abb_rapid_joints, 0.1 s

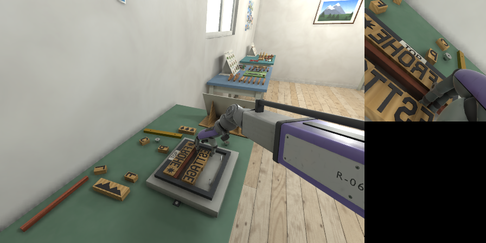R joints 70 77 134 34 -56 -65, 361 -587 50, 0 -1 -100, 94 -33 0, 40, tips 15 17 122, 24 72 123, 6 72 123, -8 28 65, -17 31 56. Torso joints 714. Base. Camera 371 29 536, 12 -87 -48, -99 -14 -1
MoveAbsJ [70.3,76.6,134.3,33.9,-56.2,-65.3], vmax, fine, tool0;
g_MoveTo 39.8;
Set_thumb [15.4,16.8,121.9];
Set_index [23.9,71.6,122.8];
Set_middle [6.0,71.7,122.6];
Set_ring [-7.7,28.4,64.6];
Set_little [-17.0,31.3,56.3];
Set_torso [713.5];
Set_base [0.0,0.0,0.0];

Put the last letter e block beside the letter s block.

MoveAbsJ [70.3,76.5,133.9,33.9,-56.2,-65.5], vmax, fine, tool0;
g_MoveTo 26.3;
Set_thumb [15.4,17.8,121.8];
Set_index [23.8,72.6,122.8];
Set_middle [5.9,72.6,122.6];
Set_ring [-7.8,28.4,63.7];
Set_little [-16.2,30.9,57.1];
Set_base [0.0,0.1,0.0];
